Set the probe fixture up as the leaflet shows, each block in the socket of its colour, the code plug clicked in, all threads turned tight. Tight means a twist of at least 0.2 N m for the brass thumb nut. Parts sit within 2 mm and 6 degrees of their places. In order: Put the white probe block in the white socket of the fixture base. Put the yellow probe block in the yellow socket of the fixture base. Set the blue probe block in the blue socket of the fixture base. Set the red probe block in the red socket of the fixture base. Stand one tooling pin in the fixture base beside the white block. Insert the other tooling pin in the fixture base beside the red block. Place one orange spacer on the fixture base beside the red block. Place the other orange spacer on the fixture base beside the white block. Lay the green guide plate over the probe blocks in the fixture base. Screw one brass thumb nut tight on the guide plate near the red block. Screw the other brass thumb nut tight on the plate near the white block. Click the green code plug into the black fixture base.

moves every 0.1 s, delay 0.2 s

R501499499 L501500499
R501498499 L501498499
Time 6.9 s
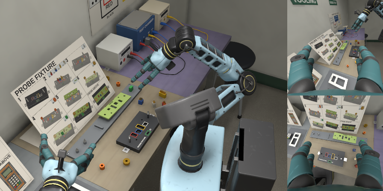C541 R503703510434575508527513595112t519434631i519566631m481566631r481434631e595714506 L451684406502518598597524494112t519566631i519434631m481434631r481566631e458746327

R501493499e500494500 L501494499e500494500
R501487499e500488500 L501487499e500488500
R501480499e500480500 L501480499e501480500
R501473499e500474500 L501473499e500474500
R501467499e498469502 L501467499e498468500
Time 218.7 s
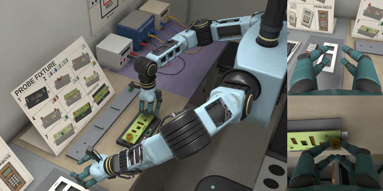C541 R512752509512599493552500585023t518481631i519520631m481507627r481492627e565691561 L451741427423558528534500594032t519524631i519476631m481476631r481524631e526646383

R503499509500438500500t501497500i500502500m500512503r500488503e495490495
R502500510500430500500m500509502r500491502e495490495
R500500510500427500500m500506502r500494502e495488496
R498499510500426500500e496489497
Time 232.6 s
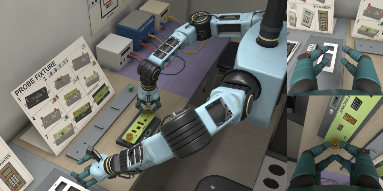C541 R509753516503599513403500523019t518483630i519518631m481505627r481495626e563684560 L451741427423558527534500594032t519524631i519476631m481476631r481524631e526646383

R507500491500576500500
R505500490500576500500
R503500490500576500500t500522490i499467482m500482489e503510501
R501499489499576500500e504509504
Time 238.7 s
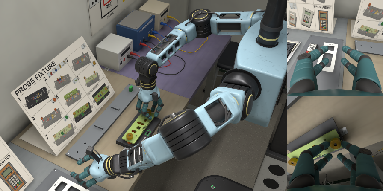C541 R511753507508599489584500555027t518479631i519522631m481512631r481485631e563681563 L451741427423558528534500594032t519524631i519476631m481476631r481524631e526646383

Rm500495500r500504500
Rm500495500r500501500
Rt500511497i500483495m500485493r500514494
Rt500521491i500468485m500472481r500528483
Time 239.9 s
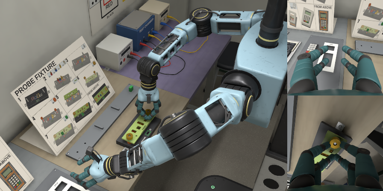C541 R508753506498599486599500490018t518483629i519517630m481502630r481493629e564681564 L451741427423558528534500594032t519524631i519476631m481476631r481524631e526646383

R496499509500575500500e499497499
R498499510500575500500e499497498
R500499511500575500500e497497495
R503499511500575500500
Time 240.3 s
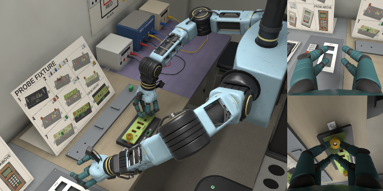C541 R504753508489599492560500420018t519483629i519517630m481502630r481493629e564680565 L450741427423558528534500594032t519524631i519476631m481476631r481524631e526646383

R505499511500574500500
R507499510500574500500
R509499508500574500500e497503491
R511499506500575500500e496503489
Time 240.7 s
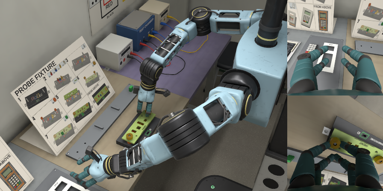C541 R503753512486599502482500402018t519483629i519517630m481502630r481493629e564680565 L450741428423558528534500594032t519524631i519476631m481476631r481524631e526646383

R512499505500575500500e496504489
R513499502500574500500
R513499500500574500500
R513499497500574500500
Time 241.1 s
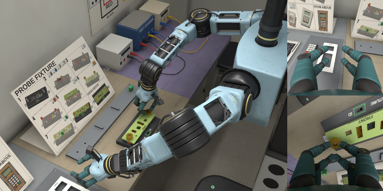C541 R506753516492599512415500447018t519483629i519517630m481502630r481493629e563681562 L451741428423558528534500594032t519524631i519476631m481476631r481524631e526646383

R512499496499571500500e499509492
R509499495499551500500e499506494
R505499495499529500500e499502496
hold
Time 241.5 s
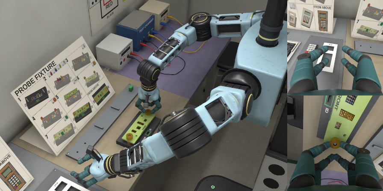C541 R510753516503599514403500523018t518483629i519517630m481502630r481493629e563684560 L451741428423558527534500594032t519524631i519476631m481476631r481524631e526646383

R501499496500505500500
hold
hold
hold
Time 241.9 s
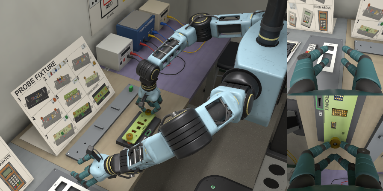C541 R511753516505599513408500539018t518483629i519517630m481502630r481493629e563684560 L451741428423558527534500594032t519524631i519476631m481476631r481524631e526646383

R500497496t500513495i500478490m500481488r500520489
R500496496t501500500i500501500m500501500r500501500
R500495496t500498500i500502500m500502500r500498500
R500495496t500496500i500504500m500504500r500496500
R501496498t500493500i500506500m500512500r500487500
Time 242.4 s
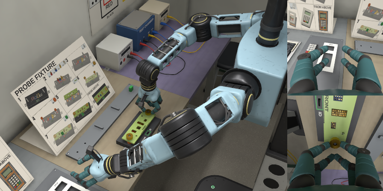C541 R510753516505599514408500540022t518481630i519519631m481504630r481492630e563684559 L451741427423558527534500594032t519524631i519476631m481476631r481524631e526646383

Rt500492501i500507500m500517501r500487501
Rt501496501i500505500m500516501r500489501
Rt500501501i500500501r500493501
Rt500503500i500498500
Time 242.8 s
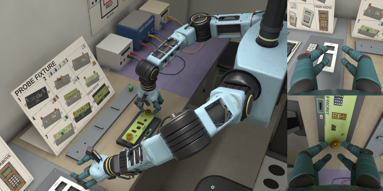C541 R510752515505599513408500540035t518474630i519525631m481516631r481481630e562684559 L451741427423558527534500594032t519524631i519476631m481476631r481524631e526646383

R501499500500498500500t500502500
R500500500500491500500m500501500
R499500501500484500500m500501500
R499500501500485500500
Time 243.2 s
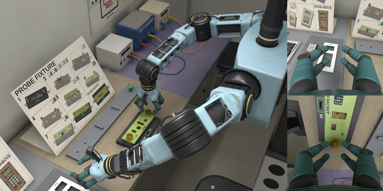C541 R510752515505599513408500539033t518476631i519525631m481523631r481476631e562684559 L451741427423558528534500594032t519524631i519476631m481476631r481524631e526646383

hold
hold
hold
hold
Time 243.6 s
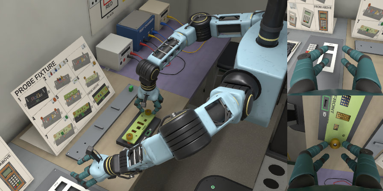C541 R509752515504599514403500525033t518476631i519524631m481524631r481476631e562683559 L451741427423558528534500594032t519524631i519476631m481476631r481524631e526646383

hold
hold
R502500501
R502500502
hold
R501499502
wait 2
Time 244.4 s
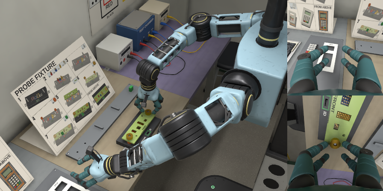C541 R510752515503599514403500525033t518476631i519524631m481524631r481476631e563683560 L451741427423558528534500594032t519524631i519476631m481476631r481524631e526646383

R501500500t500505500i500495500m500495500r500505500
R502501500
R502502500m500495500r500505500
Rt500499500i500496500m500495500r500505500
R501501501t500499500i500501500m500495500r500505500
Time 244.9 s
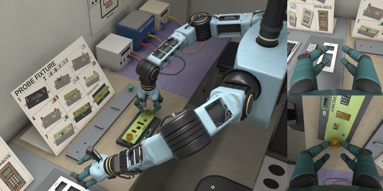C541 R509752516503599514403500525026t518479631i519521631m481521631r481479631e563683560 L451741427423558528534500594032t519524631i519476631m481476631r481524631e526646383

R501501501m500495500r500505500
Ri500501500m500495500r500505500
Rm500495500r500505500
Rm500495500r500505500
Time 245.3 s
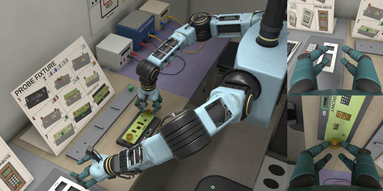C541 R509753516503599514403500525027t518479631i519521631m481516631r481484631e563684560 L451741427423558528534500594032t519524631i519476631m481476631r481524631e526646383

Rm500495500r500505500
Rm500495500r500505500
Rm500495500r500505500
Rt500501500i500499500m500499500r500501500
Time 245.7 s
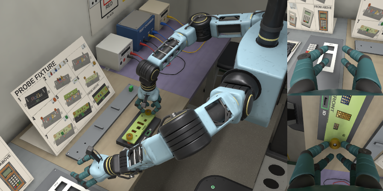C541 R509753516503599514403500525027t518479631i519521631m481510631r481490631e563684560 L451741427423558528534500594032t519524631i519476631m481476631r481524631e526646383

Rt500512496i500482494m500484492r500516492
Rt500505500i500495500m500497500r500503500
Rt500503499i500496499m500495498r500505498
Rt500513495i500480492m500480489r500520489
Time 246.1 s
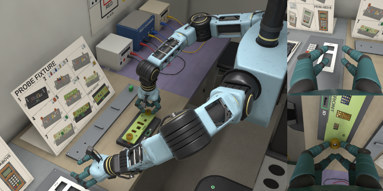C541 R509753516503599514403500525022t518481631i519519631m481506631r481494631e563684560 L451741427423558528534500594032t519524631i519476631m481476631r481524631e526646383

R501500500t500524488i500465480m500466475r500534475
Rt500527486i500459474m500462469r500538469
Rt500527486
Rr500537469
R501499499499502500500
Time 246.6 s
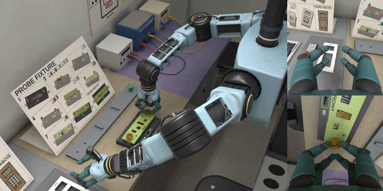C541 R510753516503599514403500525019t518482630i519518630m481505630r481495631e563684560 L451741427423558528534500594032t519524631i519476631m481476631r481524631e526646383

R503499498499513500500
R504499498499525500500
R505499497500535500500
R505499495500540500500e500502497
R505499494500541501500
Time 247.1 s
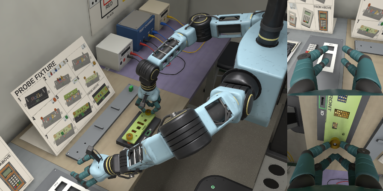C541 R510753516506599513408500540018t517483630i519517630m481505630r481495631e563685560 L451741428423558528534500594032t519524631i519476631m481476631r481524631e526646383

R504499493500542501500
R503499493499542501500
R502499494499541500500
R502499496499530500500t502524489i499465479m500465473r500535473
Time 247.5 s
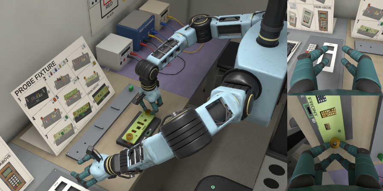C541 R512753515510599510430500572018t517482630i519516630m481505630r481495631e563686559 L451741427423558528534500594032t519524631i519476631m481476631r481524631e526646383

Rt502525488i499464477m500464471r500536471
R501499499500508500500t502526487i499462475m500463469r500537469
Ri499462475
Ri499462475
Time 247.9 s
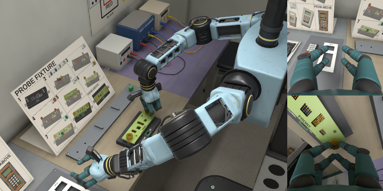C541 R512753513513599506459500591018t517482630i519517630m481505630r481495631e563688559 L451741427423558527534500594032t519524631i519476631m481476631r481524631e526646383

R501499500
Ri499462475
R501499499500509501500i499462475
R502499497500522501500i499462475
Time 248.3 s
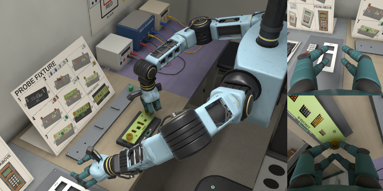C541 R512753513513599506461500592018t518482630i519517630m481505630r481495631e563688559 L451741427423558528534500594032t519524631i519476631m481476631r481524631e526646383

R502499497500527500500i498462475
R501499498500521500500i498462475
R501499499i498462475
Ri498462475
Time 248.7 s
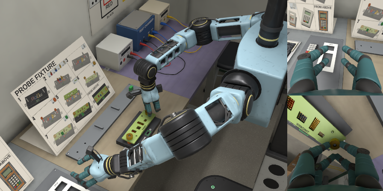C541 R513753512514599503482500598019t518482630i519517630m481505630r481495631e564689559 L451741427423558528534500594032t519524631i519476631m481476631r481524631e526646383

Ri498462475
Ri498462475
Rt501520491i498469483m500470479r500530479
Rt500507498i499489496m500489495r500511495
Rt500499500i500501500m500501500r500499500
Rt500497500i500503500m500503500r500497500
Rt501495500i500505500m500505500r500495500
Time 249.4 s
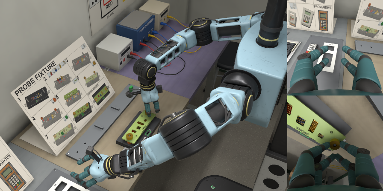C541 R513753512514599502485500599020t517481630i519518630m481505631r481495631e564689559 L451741427423558528534500594032t519524631i519476631m481476631r481524631e526646383

Rt501491500i500509500m500516500r500484500
Rt501491500m500516500r500484500
Rt501497501i500502501
Rt501504501
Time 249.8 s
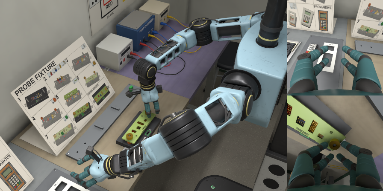C541 R513753512514599502486500599034t518474630i519524631m481514631r481486631e564689559 L451741427423558528534500594032t519524631i519476631m481476631r481524631e526646383

Ri500497500
hold
Rt500501500i500499500
hold
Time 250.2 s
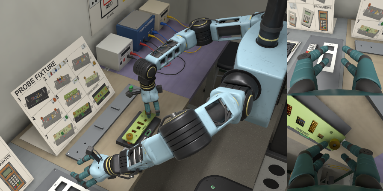C541 R513753512514599502486500599032t519476631i519524631m481524631r481476631e564689559 L451741427423558528534500594032t519524631i519476631m481476631r481524631e526646383

hold
R502490501499500501500 L501487500
R502479502499500503500e500489509 L501476499
R504466505498499508500e504482522 L501468499
R507457511498497513500e511481534 L501468499
R512454525496496521500e525481554 L501476499
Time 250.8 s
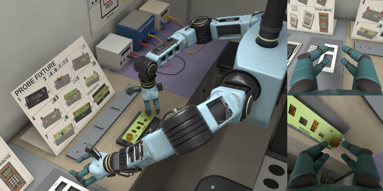C541 R512750512512599502486500599032t519476631i519524631m481524631r481476631e564688561 L451737427423558528534500594032t519524631i519476631m481476631r481524631e527643384

R517456538495495527500
R523467552493494531500
R526478560492493533500
R527489564491493534500
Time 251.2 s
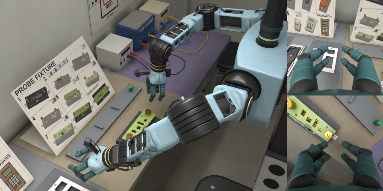C541 R516734523483598497481500598032t519476631i519524631m481524631r481476631e576681583 L450730427423558528534500594032t519524631i519476631m481476631r481524631e531636386

R527494565491493535500
R527497566491493535500e620500539
R527498566491493533500e619490523
R526498563491493529500
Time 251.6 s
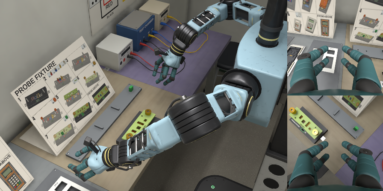C541 R523731543448584485474501596032t519476631i519524631m481524631r481476631e610683602 L450729427423558528534500594032t519524631i519476631m481476631r481524631e531636386

R523497558492494525500
R519497551494496519500
R515497543496498515500
R510498529
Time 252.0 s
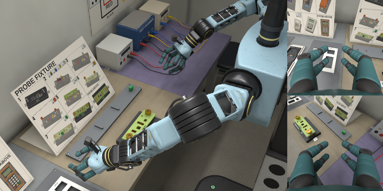C541 R530730560429566474467501594032t519476631i519524631m481524631r481476631e635679604 L451729427423558528534500594032t519524631i519476631m481476631r481524631e530636386

R505498517
hold
hold
hold
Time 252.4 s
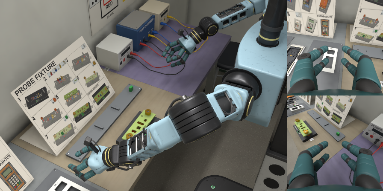C541 R533730569423558472465500594032t519476631i519524631m481524631r481476631e646675602 L451729427423558528534500594032t519524631i519476631m481476631r481524631e530636386

hold
R501502500 L501502500
R501509500e499509500 L501508500e499509500
R501518499e499517500 L501517500e499518500
R501525499e499524500 L501525500e499525500
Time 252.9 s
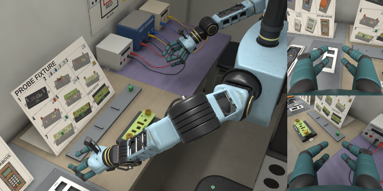C541 R533730569423557472466500594032t519476631i519524631m481524631r481476631e646676602 L451730427423558528534500594032t519524631i519476631m481476631r481524631e530637386

R501526500e500526500 L501526500e500527500
R501522500e501526500 L501523500e501524501
R501514500 Le501516501
hold
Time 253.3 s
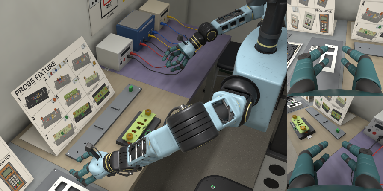C541 R533738569423558472466500594032t519476631i519524631m481524631r481476631e646682602 L451738427423558528534500594032t519524631i519476631m481476631r481524631e530643386

hold
hold
hold
R491502494501504496500t500501500i500499500m500499500r500501500
R481504490502508492500
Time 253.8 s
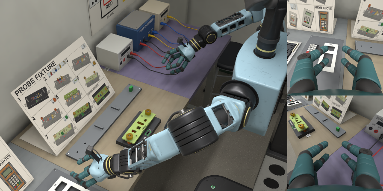C541 R533740569423558472466500594032t519476631i519524631m481524631r481476631e646686602 L451740427423558527534500594032t519524631i519476631m481476631r481524631e530647386

R471504486504514487500
R466504486505518484500
R463504486505522481500
R462504486504525478500e418511495
